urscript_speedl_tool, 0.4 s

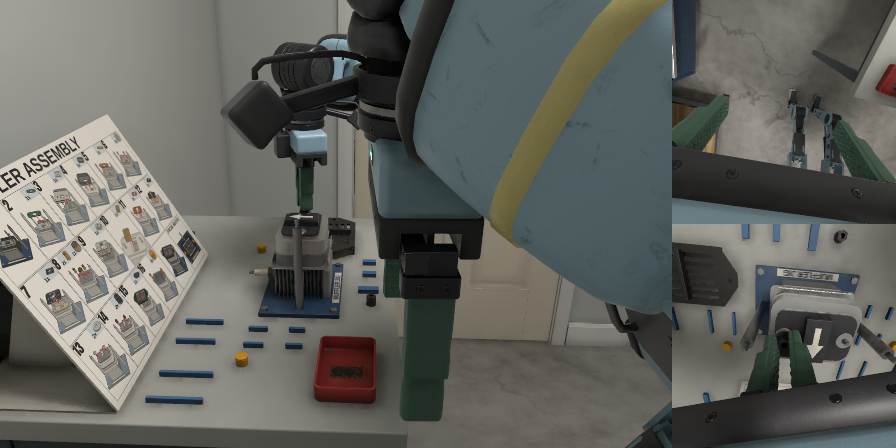R -51 325 862, -1 100 0, 27 0 -96, 12. L 43 190 288, 0 100 0, 1 0 100, 110. Base. Camera 471, 0 39 92, 100 0 0

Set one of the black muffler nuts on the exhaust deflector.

speedl(in_tool([0.000, -0.001, 0.000, 0.00, 0.01, 2.13]), a=5) # right
rq_move(255) # right
speedl(in_tool([0.000, 0.000, 0.000, 0.00, 0.00, 0.00]), a=5) # left
rq_move(0) # left
set_base([0.000, 0.000, 0.000])
